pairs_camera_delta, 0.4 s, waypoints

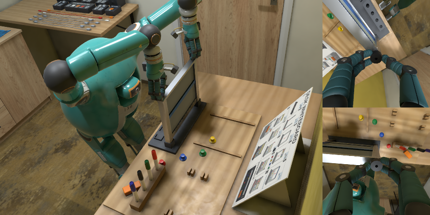R -2 -48 1093, 15 76 64, -34 64 -68, 20, tips 0 -20 145, 12 17 147, -12 17 146. L 133 -227 1270, 15 74 66, -36 -58 73, 19, tips 0 20 145, 12 -17 146, -12 -16 147. Base. Camera 980, -14 -75 -65

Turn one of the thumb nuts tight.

R: position x=+0 y=-1 z=-1 rotation rx=-1.9 ry=-9.8 rz=-9.2 grip=+15 thumb thumb_x=+0 thumb_y=-9 thumb_z=+0 index index_x=+0 index_y=+9 index_z=+0 middle middle_x=+0 middle_y=+10 middle_z=+0 | L: position x=+0 y=-1 z=-1 rotation rx=-2.0 ry=-10.5 rz=-9.1 grip=+16 thumb thumb_x=+0 thumb_y=+10 thumb_z=+0 index index_x=+0 index_y=-10 index_z=+0 middle middle_x=+0 middle_y=-13 middle_z=+0 | base forward=+0 left=+0 turn_left=+0.0
